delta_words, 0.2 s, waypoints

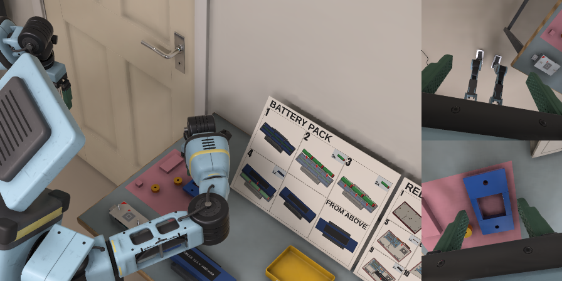R 0 1551 1304, 0 100 0, 74 0 -67, 72. L -404 1282 1349, 0 100 0, 91 0 -42, 110. Base. Camera 2437, 1 73 68, 100 -2 0

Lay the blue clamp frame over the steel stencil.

R down 9
